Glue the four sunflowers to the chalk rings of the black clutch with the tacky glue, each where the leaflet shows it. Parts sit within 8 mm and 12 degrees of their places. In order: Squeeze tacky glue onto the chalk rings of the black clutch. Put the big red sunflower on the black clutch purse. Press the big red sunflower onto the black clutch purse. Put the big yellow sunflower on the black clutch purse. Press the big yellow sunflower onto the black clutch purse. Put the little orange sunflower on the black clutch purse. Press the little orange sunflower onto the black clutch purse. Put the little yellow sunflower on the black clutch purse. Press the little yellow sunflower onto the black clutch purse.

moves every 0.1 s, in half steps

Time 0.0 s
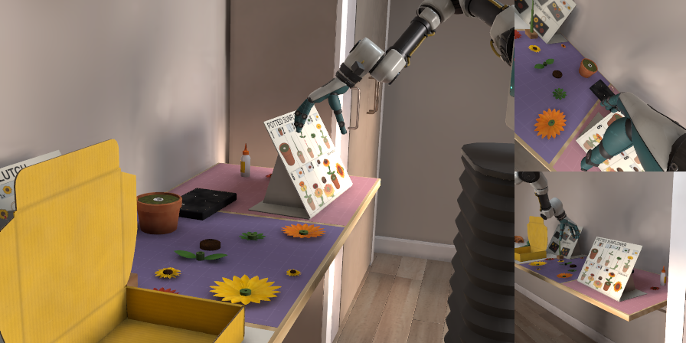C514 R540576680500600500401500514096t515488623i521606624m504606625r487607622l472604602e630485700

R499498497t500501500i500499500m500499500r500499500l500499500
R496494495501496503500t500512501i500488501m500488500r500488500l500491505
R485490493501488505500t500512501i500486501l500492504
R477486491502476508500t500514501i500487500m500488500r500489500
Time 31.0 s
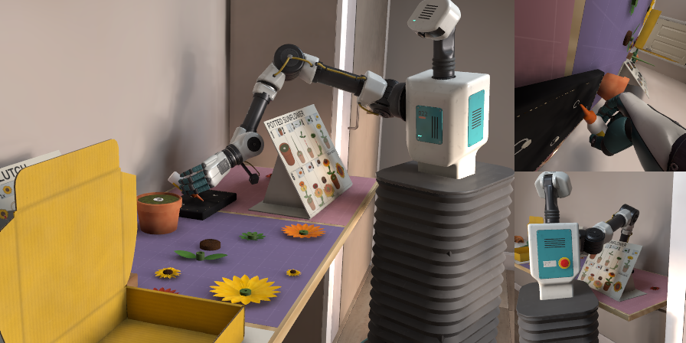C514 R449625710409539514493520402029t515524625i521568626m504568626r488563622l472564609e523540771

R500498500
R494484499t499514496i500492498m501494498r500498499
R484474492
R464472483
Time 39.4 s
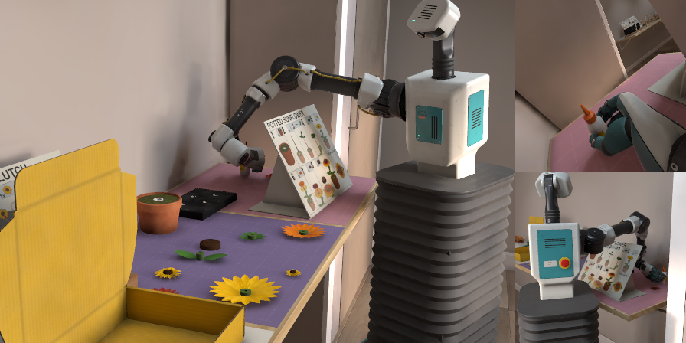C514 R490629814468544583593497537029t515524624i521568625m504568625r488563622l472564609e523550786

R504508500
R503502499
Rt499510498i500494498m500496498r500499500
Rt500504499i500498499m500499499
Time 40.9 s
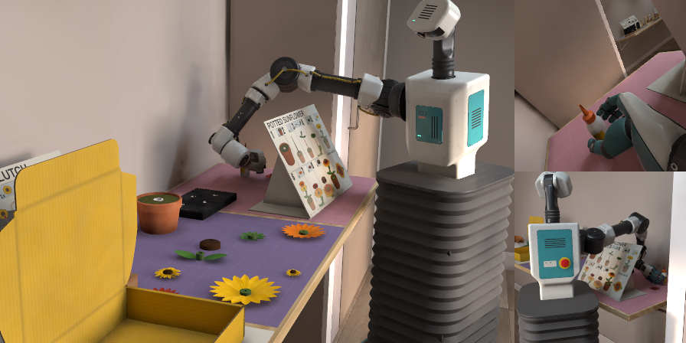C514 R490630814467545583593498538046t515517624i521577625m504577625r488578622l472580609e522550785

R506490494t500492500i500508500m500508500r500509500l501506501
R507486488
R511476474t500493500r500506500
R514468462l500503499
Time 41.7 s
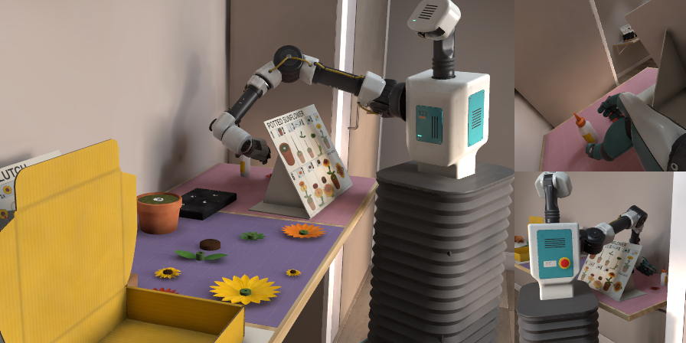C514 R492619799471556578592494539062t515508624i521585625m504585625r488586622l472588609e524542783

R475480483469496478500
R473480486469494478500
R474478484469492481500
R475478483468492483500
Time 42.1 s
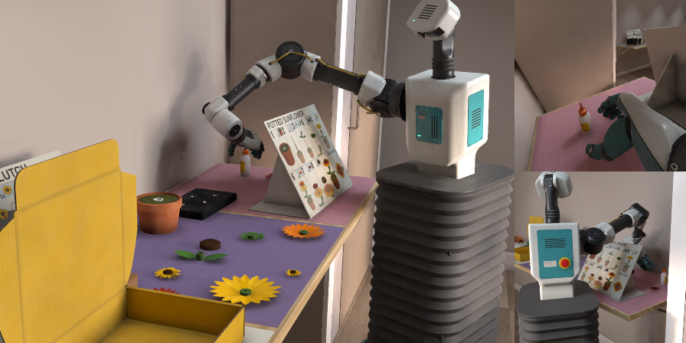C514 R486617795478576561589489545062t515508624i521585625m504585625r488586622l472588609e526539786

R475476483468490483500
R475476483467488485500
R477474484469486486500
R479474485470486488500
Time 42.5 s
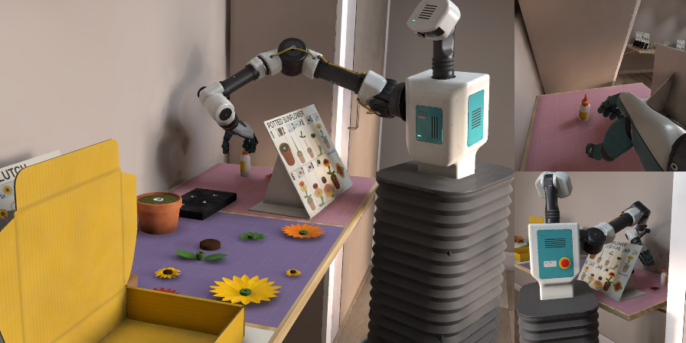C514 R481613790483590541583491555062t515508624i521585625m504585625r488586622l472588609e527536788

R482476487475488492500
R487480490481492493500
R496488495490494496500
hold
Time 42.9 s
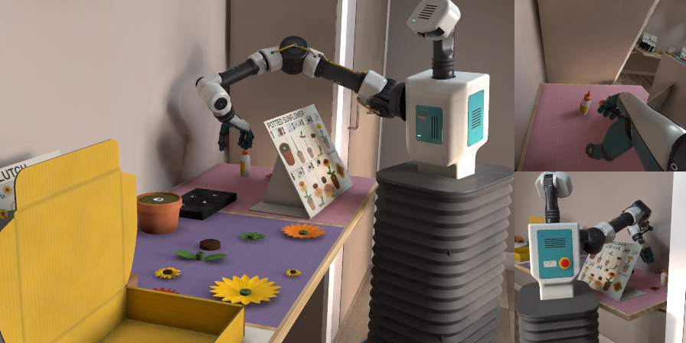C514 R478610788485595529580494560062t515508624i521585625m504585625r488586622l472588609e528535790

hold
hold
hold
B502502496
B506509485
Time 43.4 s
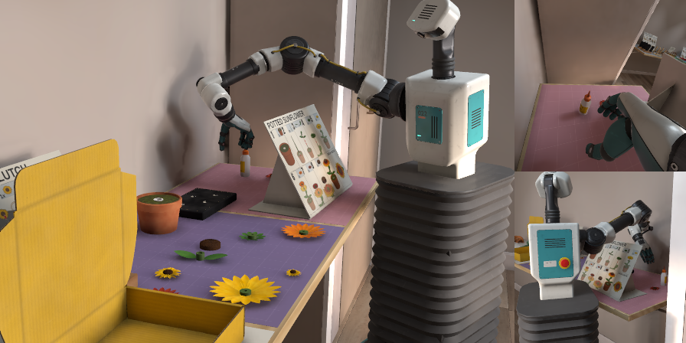C514 R479610789486595529580494560062t515508624i521585625m504585625r488586622l472588609e528535790

B512519469
B519529454
B525536443
B529540435
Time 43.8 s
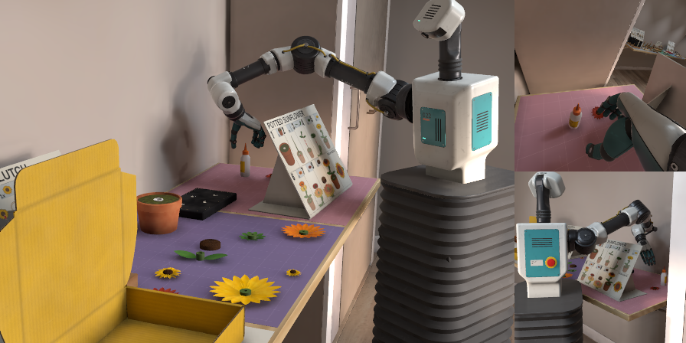C514 R490610796490594531588494547062t515508624i521585625m504585625r488586622l472588609e538535791

B530542431
B529541431
B527537437
R502498504 B523533445
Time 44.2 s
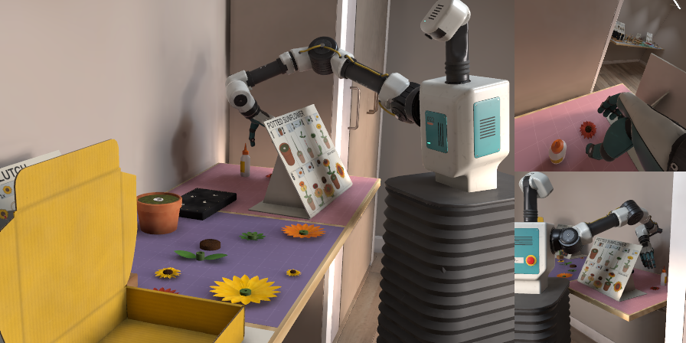C514 R507610805496594533596494529062t515508624i521585625m504585625r488586622l472588609e552535789

B517525459
B510516475
B504506490
hold
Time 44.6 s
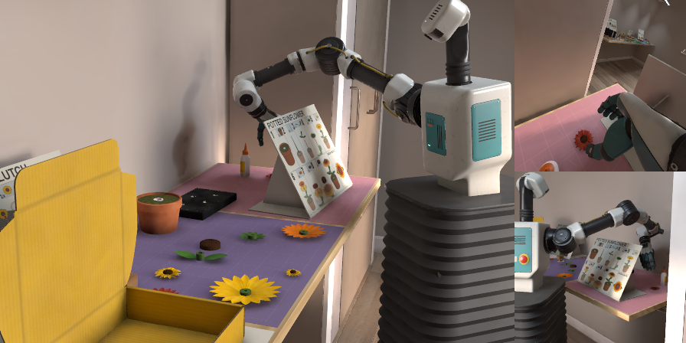C514 R512610807498594533597494523062t515508624i521585625m504585625r488586622l472588609e559535788

hold
hold
hold
hold
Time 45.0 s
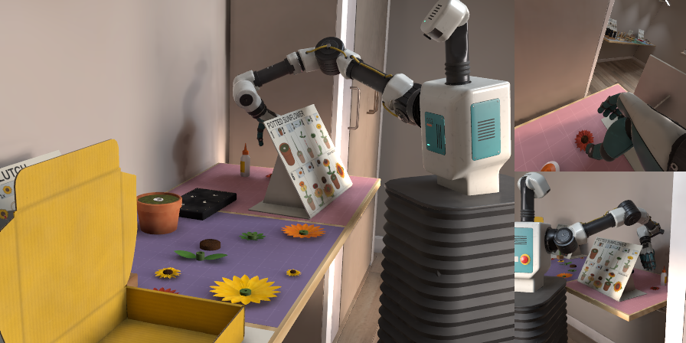C514 R512610807498594533597494523062t515508624i521585625m504585625r488586622l472588609e558535788

hold
hold
hold
R503506502494498499500
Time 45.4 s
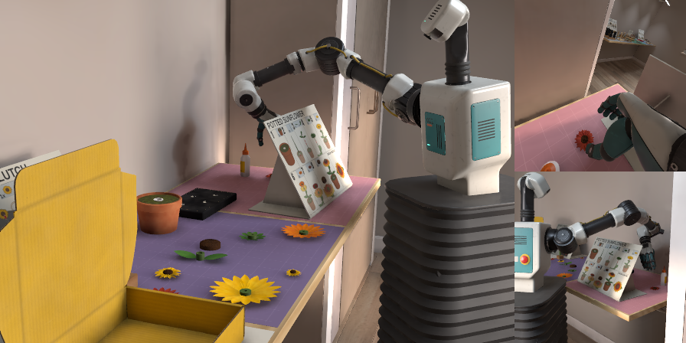C514 R512610807498595532597494523062t515508624i521585625m504585625r488586622l472588609e558535788

R504516505488494497500
R506528509480492497500
R507536511476490497500
R508540514473490498500
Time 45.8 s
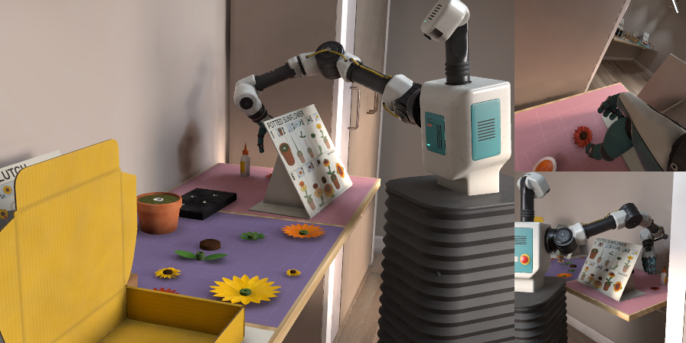C514 R513617808499598518595495530062t515508624i521585625m504585625r488586622l472588609e559539791

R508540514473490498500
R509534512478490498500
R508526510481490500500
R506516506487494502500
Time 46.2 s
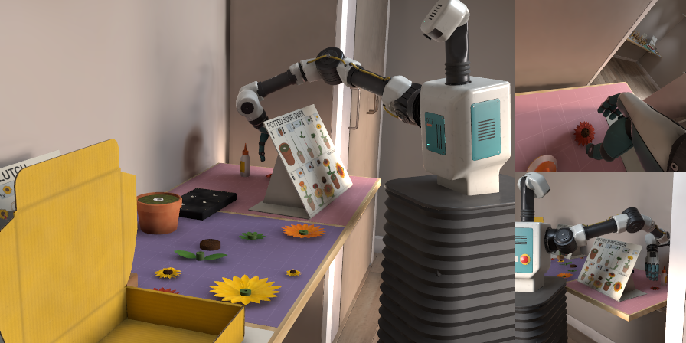C514 R514625810500600502593499536062t515508624i521585625m504585625r488586622l472588609e561543794

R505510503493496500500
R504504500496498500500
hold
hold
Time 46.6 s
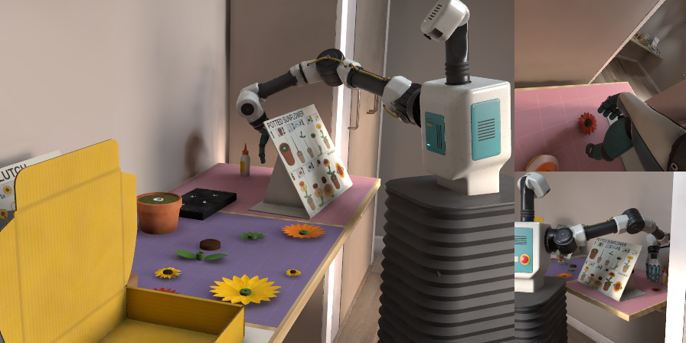C514 R514626811500600500593500538062t515508624i521585625m504585625r488586622l472588609e561545795

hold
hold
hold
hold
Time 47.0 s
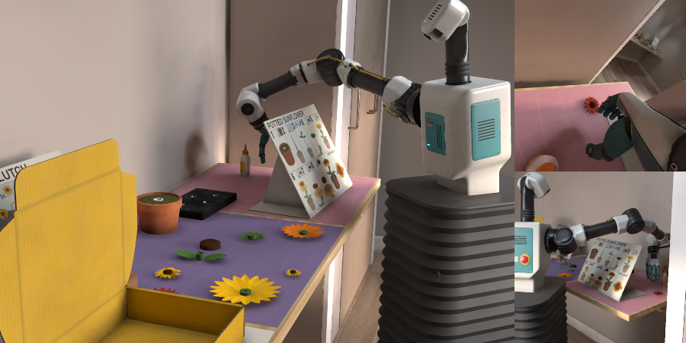C514 R514626811500600500593500537062t515508624i521585625m504585625r488586622l472588609e561545795

hold
R505496503500492500500
R509496508500482500500
R509496512500470500500
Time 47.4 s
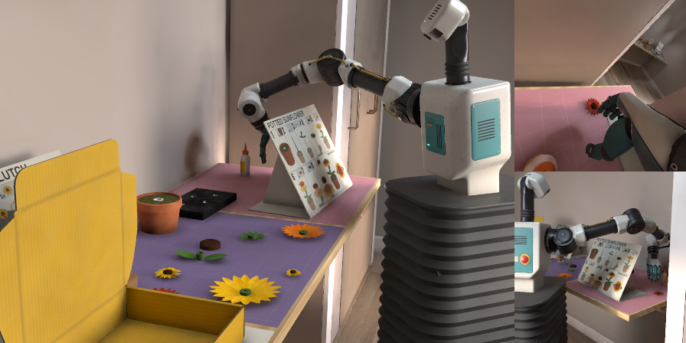C514 R514626812500600500589500545062t515508624i521585625m504585625r488586622l472588609e562545796

R508494514500464500500
R503494514500462500500
R502496513500462500500
R500496507502468501500
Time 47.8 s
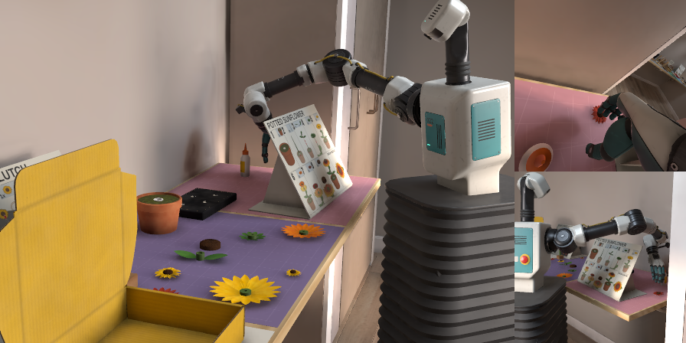C514 R514626815500600499574500568062t515508624i521585625m504585625r488586622l472588609e567545800

R500494504502478501500
R499494502502488501500
hold
R504496498
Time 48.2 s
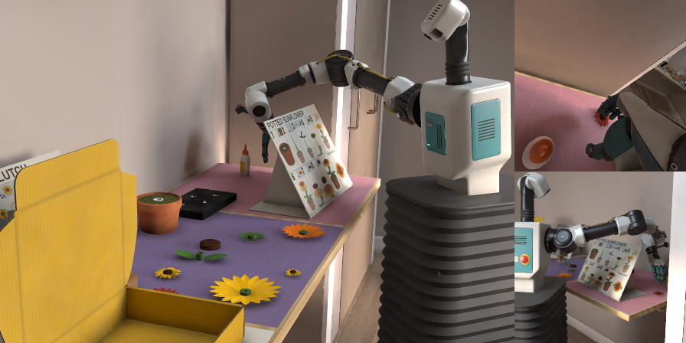C514 R514626816500600500568500573062t515508624i521585625m504585625r488586622l472588609e569546801

hold
hold
B503503495
B512511481
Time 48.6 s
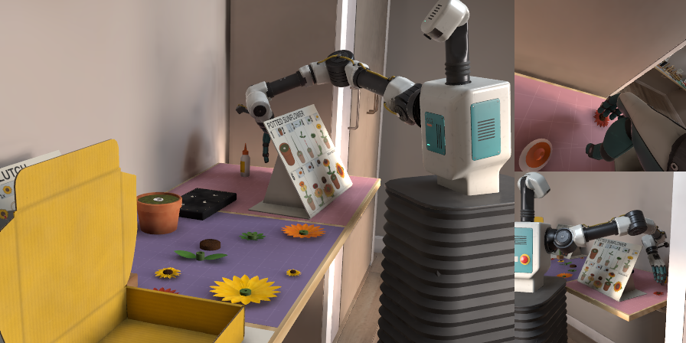C514 R515626816500600500569500572062t515508624i521585625m504585625r488586622l472588609e569546801

B524520464
B532526454
B533527452
B528523460
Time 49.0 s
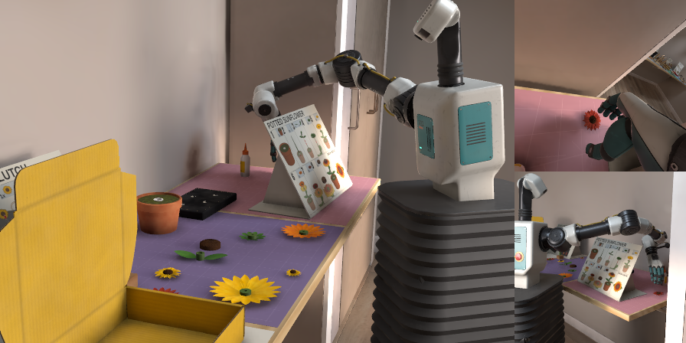C514 R523625816500600501578500562062t515508624i521585625m504585625r488586622l472588609e575545796

B516513476
hold
hold
hold
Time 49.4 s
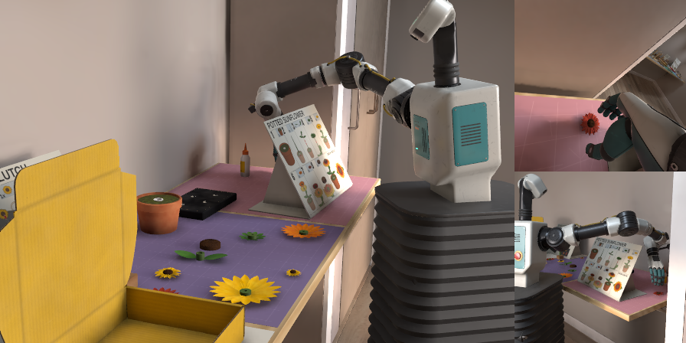C514 R525627819499600500580501560062t515508624i521585625m504585625r488586622l472588609e577546795

hold
hold
hold
hold
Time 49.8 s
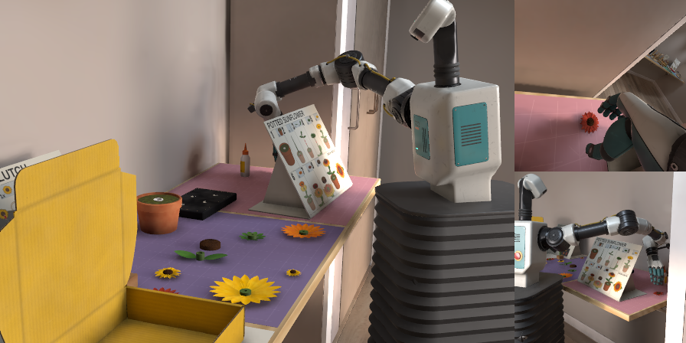C514 R524626817500600500580500560062t515508624i521585625m504585625r488586622l472588609e576546795

hold
B501500499
B506501489
B514503475
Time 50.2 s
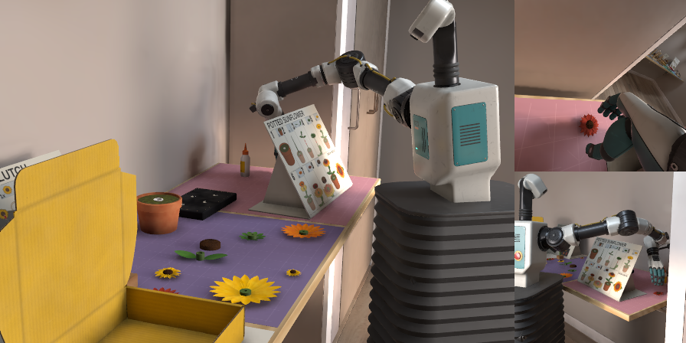C514 R527626820500600500581500558062t515508624i521585625m504585625r488586622l472588609e577546795

B519504467
B516504472
B508502486
hold
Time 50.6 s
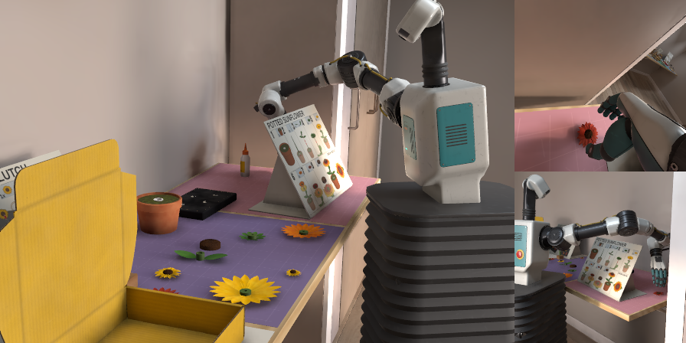C514 R529626823500600500585500553062t515508624i521585625m504585625r488586622l472588609e580546796

hold
hold
hold
hold
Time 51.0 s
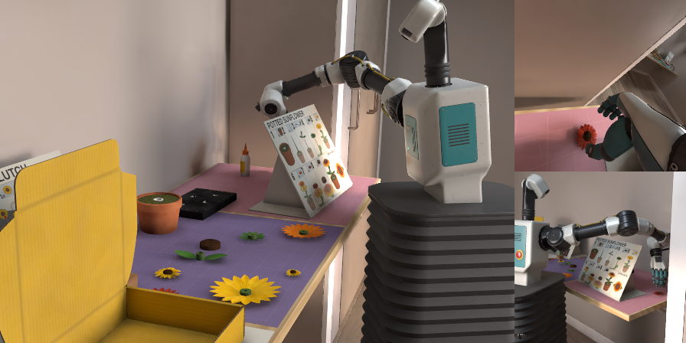C514 R530626824500600500585500553062t515508624i521585625m504585625r488586622l472588609e580546796

hold
hold
hold
R503496495500508500500
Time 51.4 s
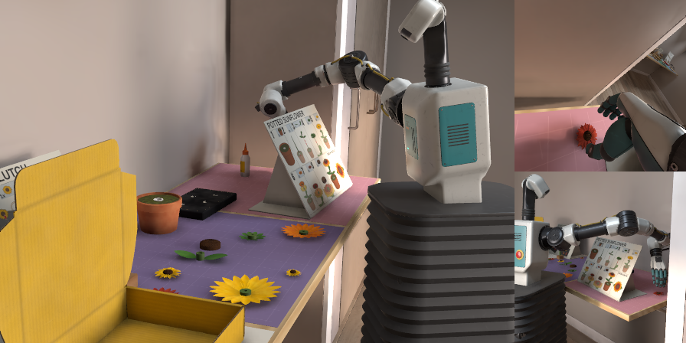C514 R530626824500600500585500553062t515508624i521585625m504585625r488586622l472588609e580546796

R502496492500514500500
R502496489500518500500
R500496488500520500500
R499496490500516500500
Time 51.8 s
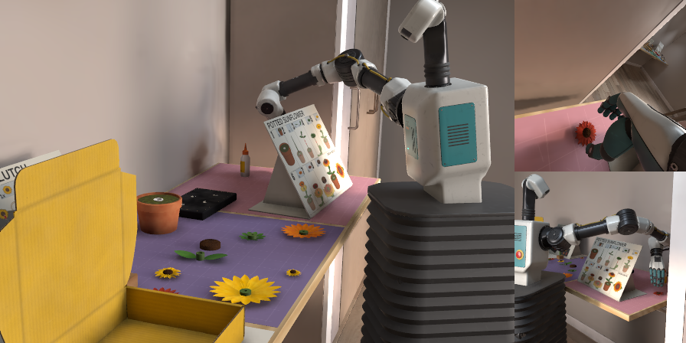C514 R530626822500600500591500541062t515508624i521585625m504585625r488586622l472588609e576544795

R501496494499512502500
R502496497
hold
hold
hold
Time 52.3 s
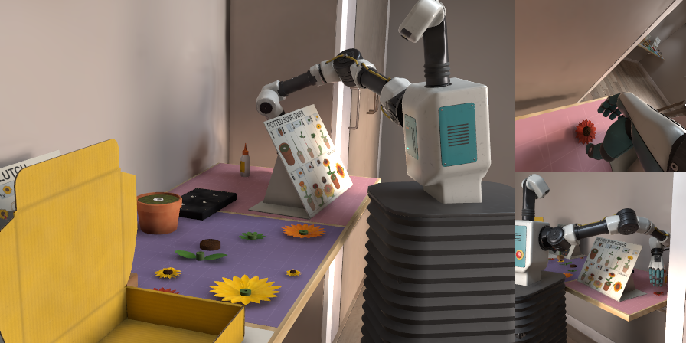C514 R530626822499600500593501538062t515508624i521585625m504585625r488586622l472588609e575544794

R504516498501500498500
R504536498
R504546498
R503544499
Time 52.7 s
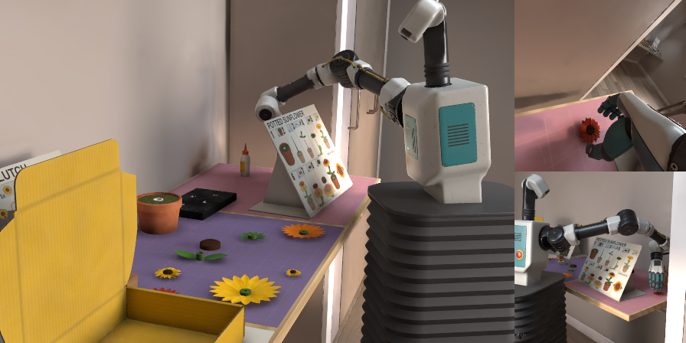C514 R530633822501600500593499537062t515508624i521585625m504585625r488586622l472588609e572546793

R504536498
R504526498
R504514498
R503506499
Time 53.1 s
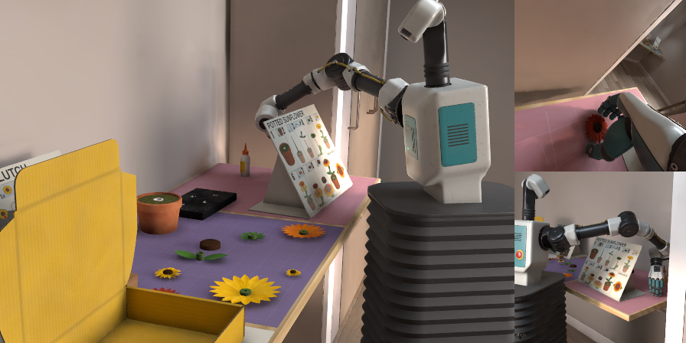C514 R530640822500600500593500537062t515508624i521585625m504585625r488586622l472588609e569548792

hold
hold
hold
Rt500505500i500495500m500495500r500495500l500494500
hold
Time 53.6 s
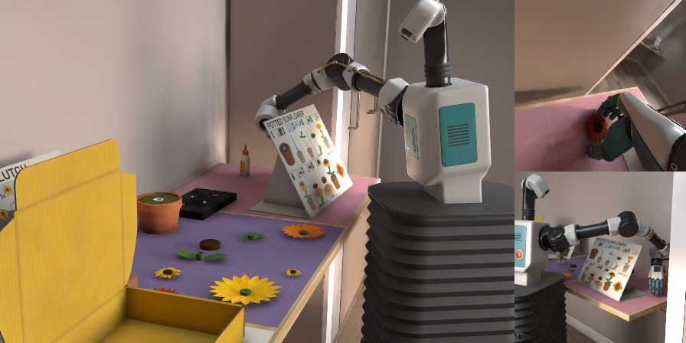C514 R530640822500600500593500537061t515508624i521584625m504585625r488585622l473586609e569548792

Ri500495500r500495500l500495500
Rt501505500i500495500m500495500r500495500l500495500
Ri500495500m500495500r500495500l500495500
Rt501505500i500495500m500495500r500495500l500495500
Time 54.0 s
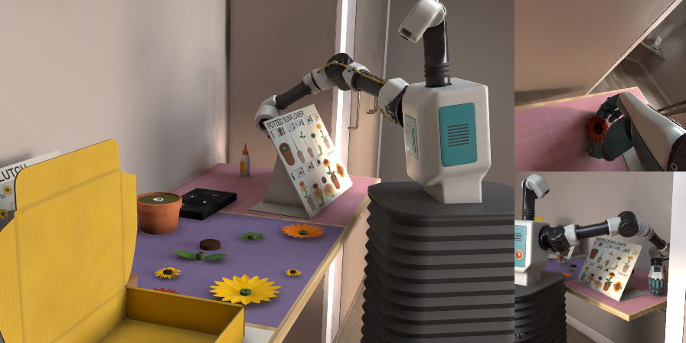C514 R529640822500600500593500538052t515511624i521577625m504578625r488578622l472578609e569548792

Rt501500500i500495500m500495500r500495500l500495500
Ri500495500m500495500r500495500l500495500
Ri500495500m500501500r500495500l500495500
Ri500495500r500495500l500495500
Rt500503500i500499500m500499500r500497500l500498500
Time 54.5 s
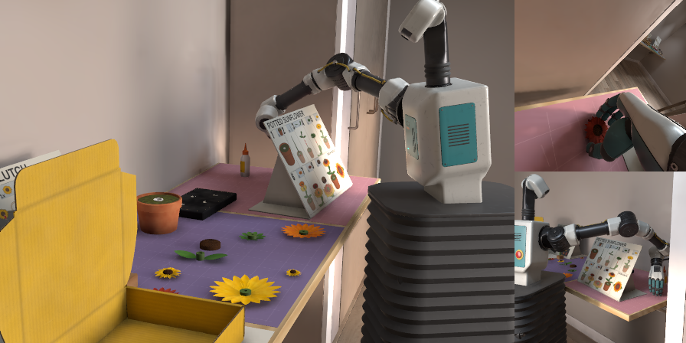C514 R530640822500600500593500537050t515510624i521574626m504576625r488570622l472571609e569548792

Rt500507500i500497499
hold
Rm500498500
Rm500497500
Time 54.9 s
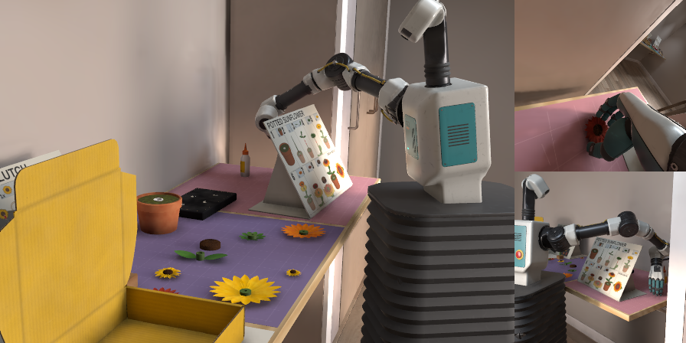C514 R530640822500600500593500537049t515511624i521573625m504575625r488568622l472570609e569548792

hold
hold
R504494498
R504488498
R504480498
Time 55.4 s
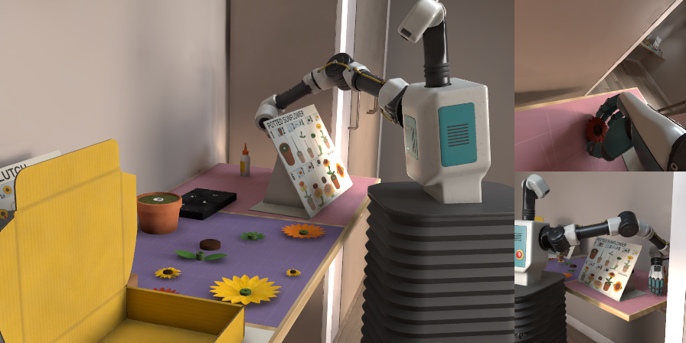C514 R530639822500600500593500538048t515511624i521573625m504575626r488568622l472570609e569548792

R504470498
R503458499
R501448505500502500500
R496442521500508500500
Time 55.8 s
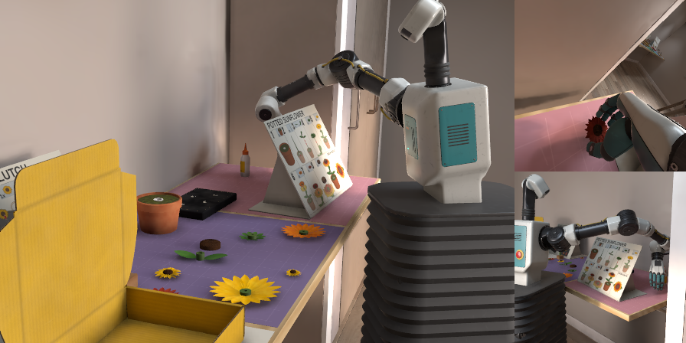C514 R529630823500600500593500537048t515511624i521573625m504575626r488568622l472570609e572546793

R495442535501512498500
R494450534500510500500
R494462525500508500500
R497478512
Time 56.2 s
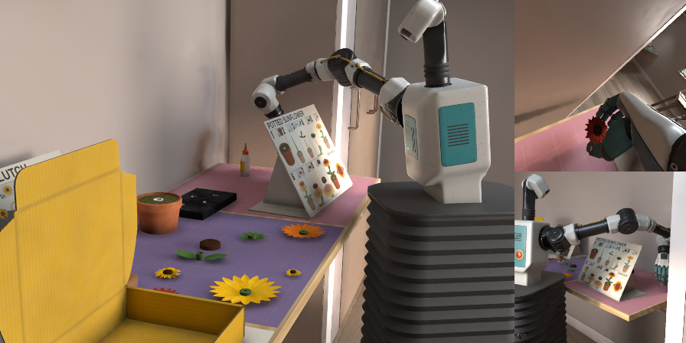C514 R527622830500600500595500530048t515511624i521573625m504575626r488568622l472570609e570544792

R501490503502502501500
hold
hold
hold
hold
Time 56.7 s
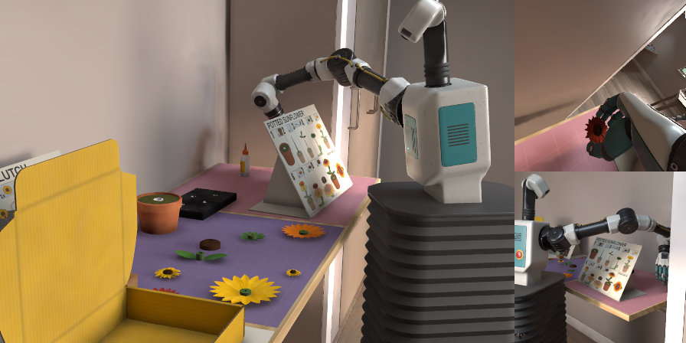C514 R527622830500600500596500530048t515511624i521573625m504575626r488568622l472570609e570544791

B501503503
B505511510
B510523520
B515535530
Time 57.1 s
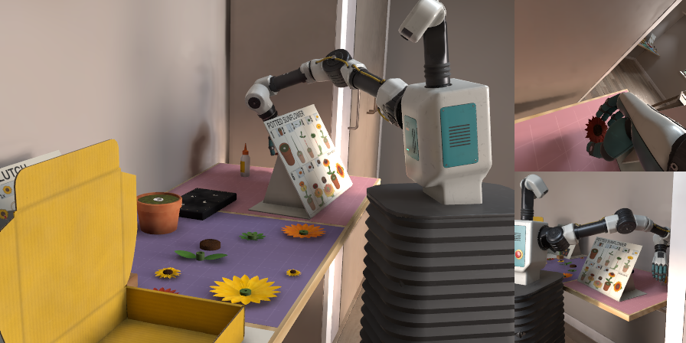C514 R519622820500600500594500534048t515511624i521573625m504575626r488568622l472570609e565544785

R498490487 B519544539
B522552546
B524557549
B524558550
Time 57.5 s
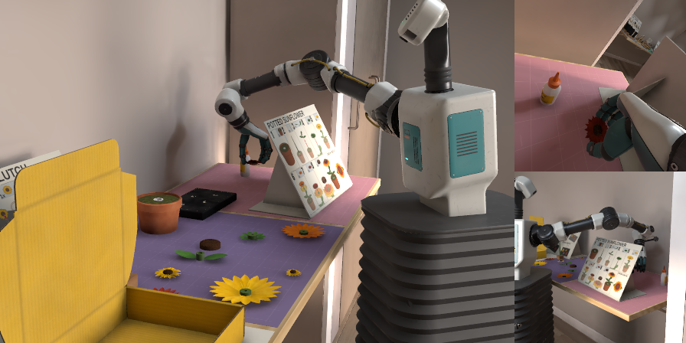C514 R493621778500600500589500546048t515511624i521573625m504575626r488568622l472570609e545544753

B523557550
B521552547
B519546542
B516537533
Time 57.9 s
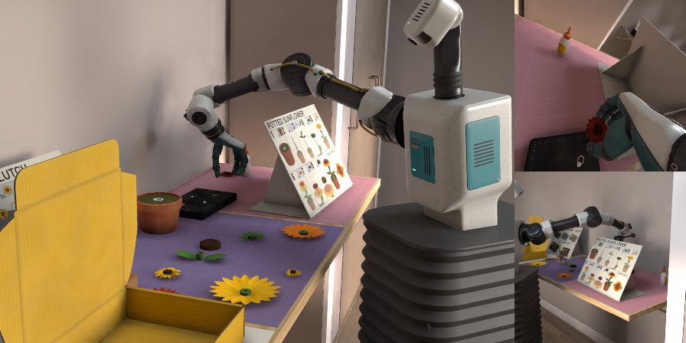C514 R475621737500600501582500558048t515511624i521573625m504575626r488568622l472570609e529544718

B512527523
B506514513
hold
Rt502506500m500497499
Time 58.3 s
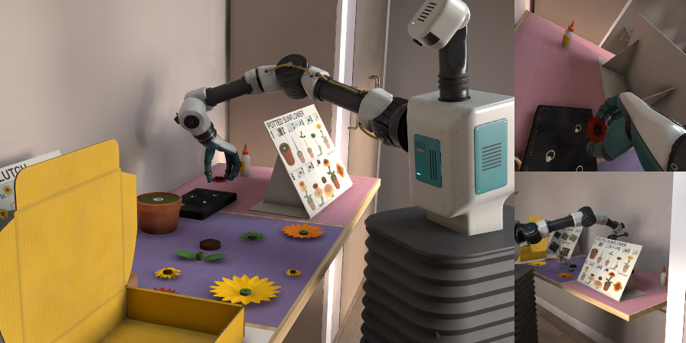C514 R472622727500600500580500561048t515511624i521573625m504574626r488568622l472570609e525544705

hold
hold
hold
Rt499506499m500498499
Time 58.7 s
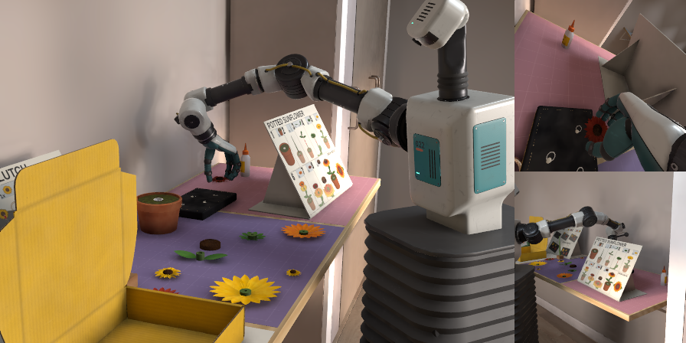C514 R472621727500600500580500561048t516511625i521573625m504574625r488568622l472570609e525544705

hold
hold
hold
hold
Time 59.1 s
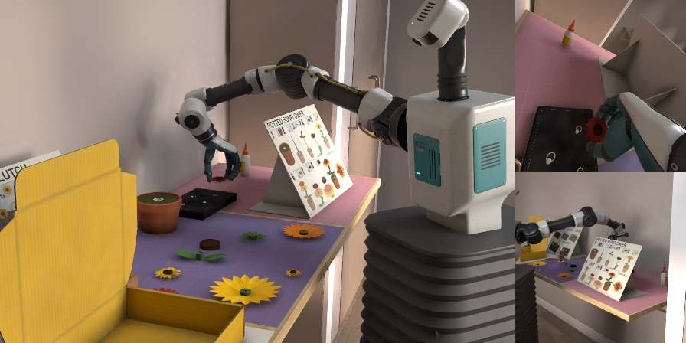C514 R472621727500600500580500561048t515511624i521573625m504574625r488568622l472570609e525544705

R496512507
R488532516
R486542519
R490542517
